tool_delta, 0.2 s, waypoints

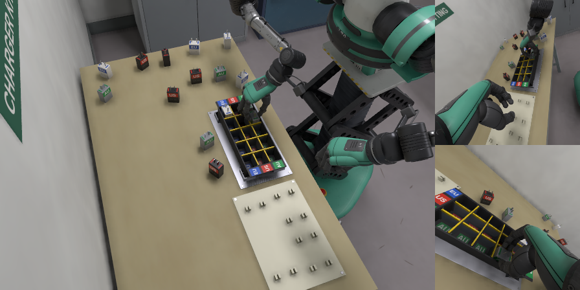R 119 885 777, -1 100 1, -96 -1 -28, 24, tips 15 26 125, 23 65 125, 6 65 125, -10 42 56, -22 42 51. L 285 746 484, -4 100 2, 88 5 -47, 13, tips 15 -33 124, 24 -61 126, 6 -61 125, -10 -41 66, -22 -39 60. Base. Camera 1751, 0 80 59, 100 0 0

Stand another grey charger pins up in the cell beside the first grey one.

R500500500500500500503t500498500i500502500m500502500r500500500l500500500 L500500500500500500501m500500500r500500500l500500500
